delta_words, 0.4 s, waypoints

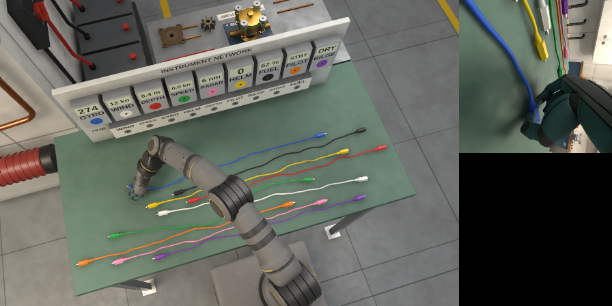R -324 1178 342, -60 78 16, -14 9 -99, 3, tips 16 27 91, 16 48 91, 5 37 58. Base. Camera 1181, -1 93 37, 100 1 0

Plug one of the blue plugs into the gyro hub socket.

R right 9 up 25 away 13 tipnear 4 cw 15 tipright 9 close 3t500512492i502486492m500500496 B500500500
